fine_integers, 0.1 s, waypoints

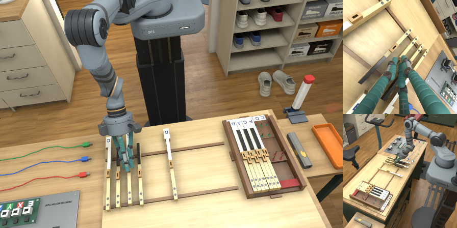R 574 -178 67, 56 1 -83, 83 1 56, 15. Camera 1039 -20 893, -64 3 -77, 13 99 -7
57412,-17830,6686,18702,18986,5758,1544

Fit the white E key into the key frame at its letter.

57394,-17819,10214,18814,18891,5834,1154
